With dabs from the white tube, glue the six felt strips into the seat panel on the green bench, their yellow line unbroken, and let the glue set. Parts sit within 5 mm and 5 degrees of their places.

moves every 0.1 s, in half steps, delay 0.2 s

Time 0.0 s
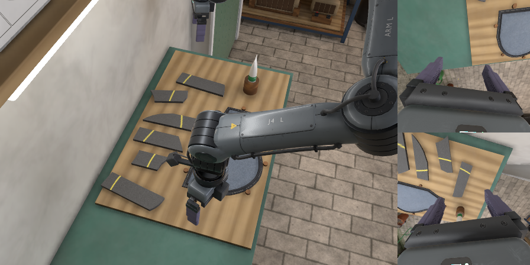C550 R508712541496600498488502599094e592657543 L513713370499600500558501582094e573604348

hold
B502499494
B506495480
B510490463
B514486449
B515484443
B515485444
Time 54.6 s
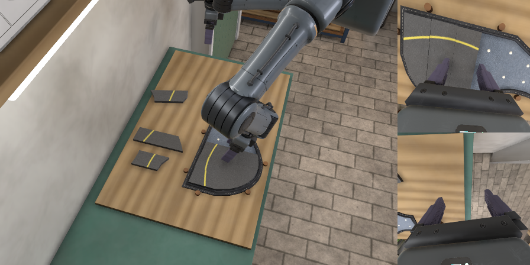C550 R520745580495600499512502599094e601690561 L534763451466594507529503596066e523648391

L416490523502498500500
L405500526e476486515
L404500524e474490519
L406498524
L408498524
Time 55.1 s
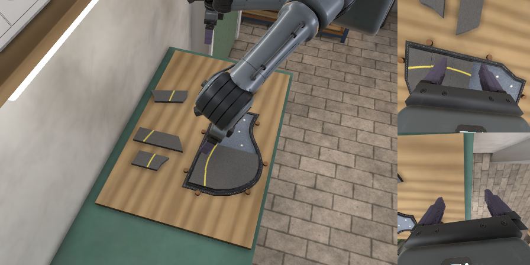C550 R520745580495600499513502599094e601690561 L512760457466594510528500596076e519641391

L406500524
L404500524
L406500524
L410500524
L424506520500498498500
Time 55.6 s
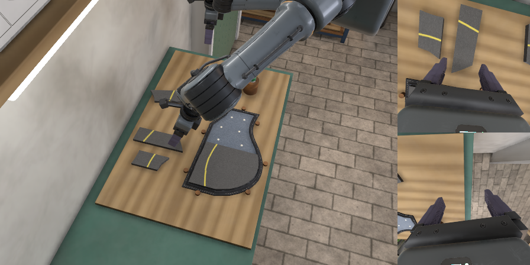C550 R520745580495600499512502599094e601690561 L485760464467594510528500596076e513643399

L443514515
L471520508e487510526
L490522503
L498514500
L500506500
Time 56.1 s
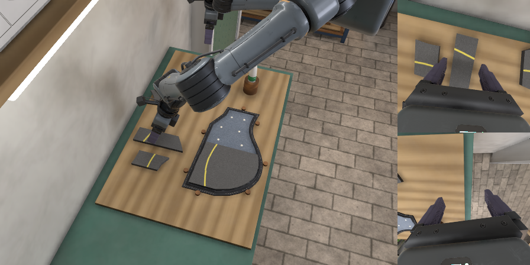C550 R520745580495600499513502599094e601690561 L473763467468594509527500596076e510645405

L500502498
hold
hold
hold
L500510500
L502520500
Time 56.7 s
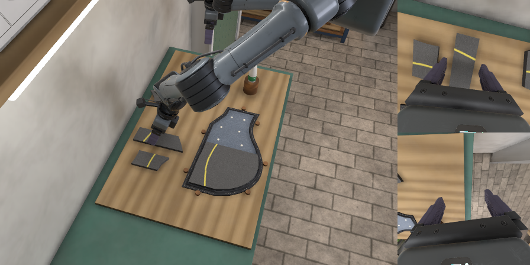C550 R520745580495600499512502599094e601690561 L472765467467594509527500596076e509646407

L502524500
L500520500
L500512500
hold
hold
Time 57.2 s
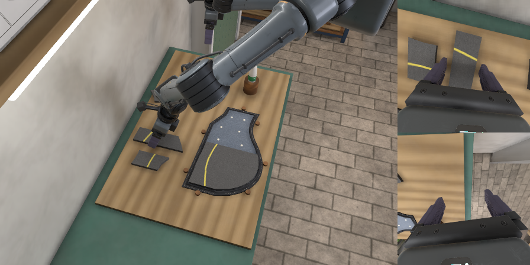C550 R520745580495600499513502599094e601690561 L472770467467594509527500596076e510649409

L500500500500500502460
L500500500500500502460
L500500500500500500460
hold
L500500500500500500460
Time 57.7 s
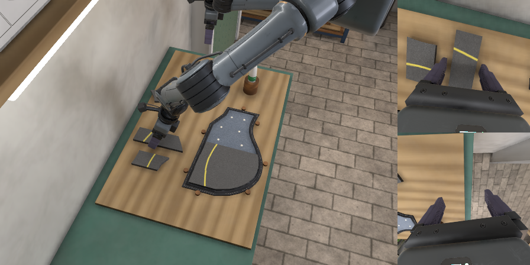C550 R520745580495600499512502599094e601690561 L473770467467594509527500596072e510649408

L500500500500500500460
L500500500500500500490
L500500500500500500490
L500500500500500500490
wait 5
L500490500
L502476500
L510456499
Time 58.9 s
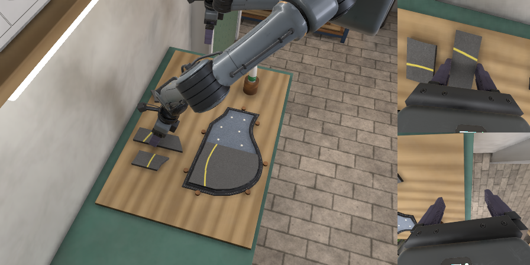C550 R520745580495600499512502599094e601690561 L473770467467594509527500596057e510649408

L528446498
L558462499
L585486501
L599500501
L601502499
